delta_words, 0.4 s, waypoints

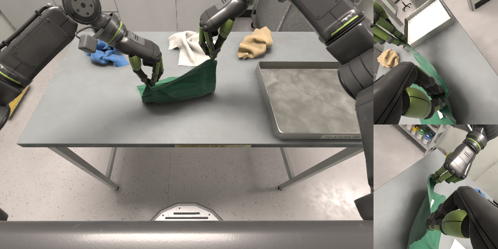R 72 319 426, -1 100 -7, -99 -2 -16, 0, tips 14 43 125, 22 48 125, 6 49 126, -10 43 56, -22 42 51. L -103 375 378, 1 100 -7, -99 0 -14, 0, tips 17 -39 125, 25 -50 126, 8 -50 126, -10 -43 56, -22 -42 51. Base. Head 0 58. Camera 1325, 0 85 53, 100 0 0

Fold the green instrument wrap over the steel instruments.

R right 11 down 18 near 44 tipaway 3 cw 1t505533485i498486494m498485491r500500500l501499501 L right 6 down 14 near 30 tipaway 3t502470486i495514494m496514492r500500500l500500500 B500500500
